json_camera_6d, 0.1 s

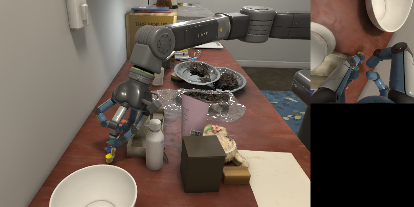R -92 90 558, -36 93 7, -92 -36 17, 7, tips 0 0 146, 23 0 108, 0 23 108, -23 0 108. Camera 397, 1 -89 -45
{"arm": {"position": [-0.092, 0.090, 0.558], "rotation": [-0.181, 0.000, -0.983, -0.916, -0.365, 0.169], "gripper": 0.007, "thumb": [0.000, 0.000, 0.146], "index": [0.023, 0.000, 0.108], "middle": [0.000, 0.023, 0.108], "ring": [-0.023, 0.000, 0.108]}}

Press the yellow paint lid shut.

{"arm": {"position": [-0.091, 0.091, 0.557], "rotation": [-0.181, -0.001, -0.984, -0.916, -0.364, 0.169], "gripper": 0.007, "thumb": [0.000, 0.000, 0.146], "index": [0.023, 0.000, 0.108], "middle": [0.000, 0.023, 0.108], "ring": [-0.023, 0.000, 0.108]}}
